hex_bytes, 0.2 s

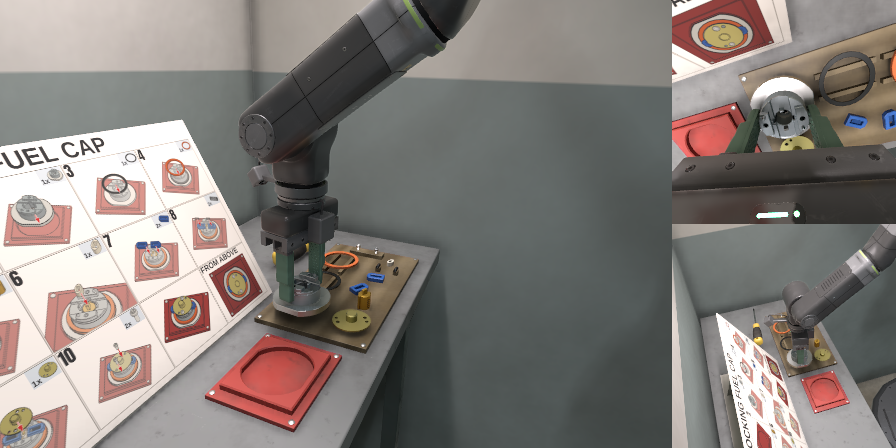R -42 299 543, 0 100 0, 58 0 81, 53. Base. Camera 344, 1 35 94, 100 -2 0

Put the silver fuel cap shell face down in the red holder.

7857317667FE7FFADE8F4800800800
